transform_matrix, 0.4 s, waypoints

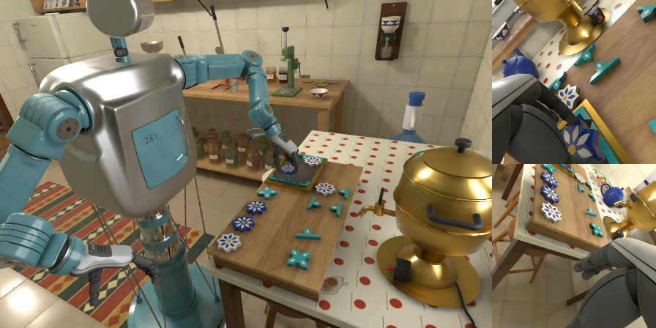R 308 -369 196, 0 0 -100, 57 82 0, 96, tips 15 -12 123, 21 106 124, 4 106 125. L 426 282 140, 0 0 -100, -100 7 0, 31, tips 15 -14 125, 15 -76 125, 6 -45 63. Base. Camera 750 -607 694, -42 77 -48, 89 45 -8
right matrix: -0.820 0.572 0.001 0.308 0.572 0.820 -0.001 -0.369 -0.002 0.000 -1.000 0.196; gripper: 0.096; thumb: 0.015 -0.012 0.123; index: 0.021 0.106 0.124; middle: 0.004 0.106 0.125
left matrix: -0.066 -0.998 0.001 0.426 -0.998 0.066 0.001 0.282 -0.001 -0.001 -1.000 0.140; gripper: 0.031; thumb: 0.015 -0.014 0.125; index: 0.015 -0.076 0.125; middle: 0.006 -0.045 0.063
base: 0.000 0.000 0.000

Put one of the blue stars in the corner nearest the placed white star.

right matrix: -0.820 0.572 0.001 0.307 0.572 0.820 -0.003 -0.369 -0.002 -0.002 -1.000 0.196
left matrix: -0.031 -1.000 -0.002 0.403 -1.000 0.031 0.004 0.391 -0.004 0.003 -1.000 0.130; gripper: 0.016; thumb: 0.016 -0.032 0.122; index: 0.017 -0.059 0.122
